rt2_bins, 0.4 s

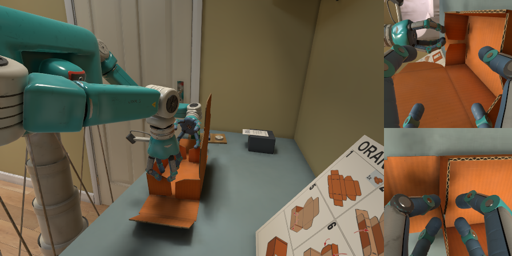R 454 -64 82, -1 18 -98, 69 71 12, 28, tips 0 -21 123, 21 0 123, 0 20 123, -20 0 123. L 466 148 114, 1 -97 -24, -71 16 -68, 92, tips 0 52 123, 53 0 124, 0 -53 123, -53 0 124. Base. Camera 605 -529 373, -16 94 -30, 98 18 2

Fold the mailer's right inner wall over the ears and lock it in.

0 128 128 145 128 128 128 201 128 128 128 127 128 128 128 128 128 128 128 128 127 128 128 128 128 128 66 128 129 128 128 128 128 128 128 128 128 128 128 128 128 128
